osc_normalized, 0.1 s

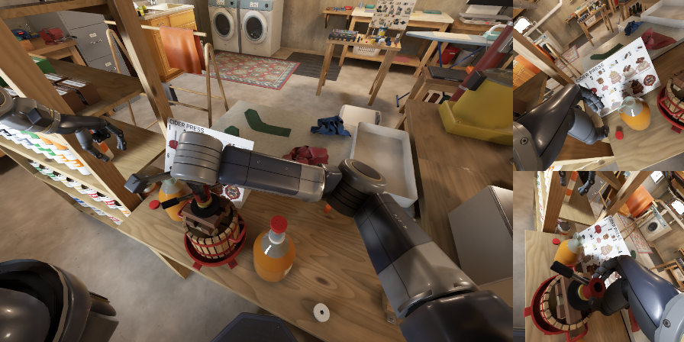R 400 194 1084, 0 0 -100, 86 51 0, 35, tips 13 22 124, 24 71 125, 6 72 125, -10 43 56, -22 42 51. L 479 471 1121, -2 -14 -99, -95 30 -3, 37, tips 15 -21 124, 24 -73 126, 6 -73 125, -10 -40 66, -21 -39 60. Base. Camera 112 12 1493, 67 8 -74, 12 -99 0

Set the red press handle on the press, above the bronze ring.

[0.000, 0.000, 0.000, 0.000, 0.000, 0.000, 0.19, 0.001, -0.015, -0.001, 0.002, 0.015, 0.001, 0.001, 0.013, 0.001, 0.000, 0.000, 0.000, 0.000, 0.000, 0.000, 0.000, 0.000, 0.000, 0.000, 0.000, 0.000, 0.23, 0.000, 0.000, 0.000, 0.000, 0.000, 0.000, 0.000, 0.000, 0.000, 0.000, 0.000, 0.000, 0.000, 0.000, 0.000, 0.000, 0.000, 0.000]
